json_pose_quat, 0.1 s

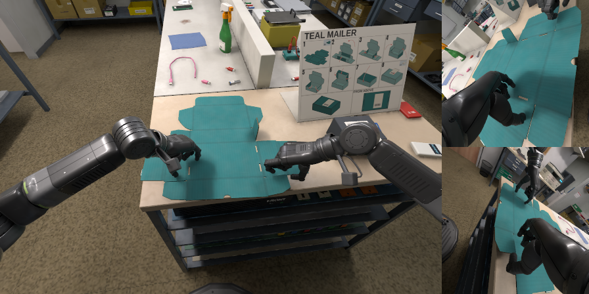R 419 -176 21, 3 13 -99, 25 96 13, 26, tips 15 19 106, 16 77 108, 6 43 74, -10 40 66, -22 39 60. L 458 104 16, 0 0 -100, -75 66 0, 45, tips 12 -7 124, 16 -90 124, 6 -44 75, -10 -41 66, -21 -39 60. Base. Head 0 48. Camera 77 0 542, 66 0 -75, 0 -100 0
{"right": {"position": [0.419, -0.176, 0.021], "rotation": [0.008, 0.129, 0.990, 0.064], "gripper": 0.026, "thumb": [0.015, 0.019, 0.106], "index": [0.016, 0.077, 0.108], "middle": [0.006, 0.043, 0.074], "ring": [-0.010, 0.040, 0.066], "little": [-0.022, 0.039, 0.060]}, "left": {"position": [0.458, 0.104, 0.016], "rotation": [0.000, -0.411, 0.912, 0.000], "gripper": 0.045, "thumb": [0.012, -0.007, 0.124], "index": [0.016, -0.090, 0.124], "middle": [0.006, -0.044, 0.075], "ring": [-0.010, -0.041, 0.066], "little": [-0.021, -0.039, 0.060]}, "base": [0.000, 0.000, 0.000], "head": [0.000, 0.839]}

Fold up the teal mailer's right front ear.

{"right": {"position": [0.418, -0.170, 0.005], "rotation": [0.010, 0.129, 0.989, 0.078], "gripper": 0.028, "thumb": [0.015, 0.016, 0.107], "little": [-0.021, 0.039, 0.059]}, "left": {"position": [0.457, 0.104, 0.010], "rotation": [0.000, -0.412, 0.911, -0.002], "gripper": 0.043, "thumb": [0.014, -0.009, 0.124], "index": [0.016, -0.091, 0.124]}}
